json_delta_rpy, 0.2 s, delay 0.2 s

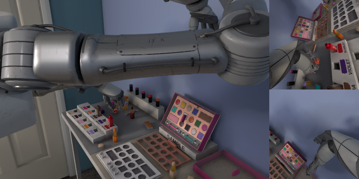R 643 -264 422, 0 0 -100, 100 0 0, 104, tips 9 -10 133, 25 112 135, 7 113 135, -11 113 131. L 566 103 81, 29 12 -95, -39 92 -1, 5, tips 16 -34 134, 17 -63 135, 7 -47 76, -11 -43 68. Camera -79 -683 614, 64 66 -39, 71 -71 -3

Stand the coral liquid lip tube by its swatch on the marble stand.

{"right": {"position": {"x": 0.2, "y": 0.3, "z": 0.0}}, "left": {"position": {"x": -7.8, "y": 27.8, "z": 8.4}, "rotation": {"roll": -10.0, "pitch": 13.4, "yaw": 10.1}, "grip": 0.00, "middle": {"middle_x": 0.0, "middle_y": -0.1, "middle_z": -2.6}, "ring": {"ring_x": 0.0, "ring_y": -1.0, "ring_z": -2.8}}}
